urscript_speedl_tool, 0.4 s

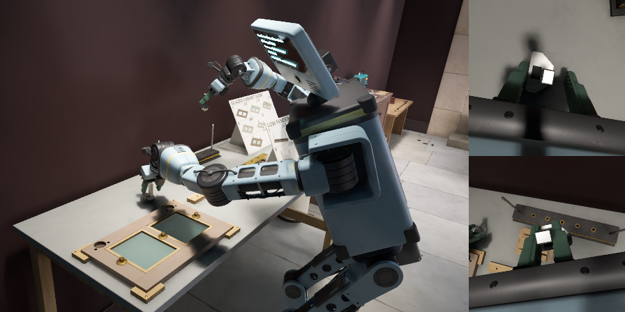R -104 379 1581, -62 78 12, 18 -1 98, 15. L -269 664 1287, -29 89 36, 81 3 58, 50. Base. Camera 707, 3 37 93, 100 -8 0

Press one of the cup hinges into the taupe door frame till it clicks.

speedl(in_tool([0.000, 0.000, 0.000, 0.00, 0.00, 0.00]), a=5) # right
rq_move(254) # right
speedl(in_tool([-0.010, 0.001, 0.019, 0.00, 0.00, 0.00]), a=5) # left
rq_move(138) # left
set_base([0.000, 0.000, 0.000])
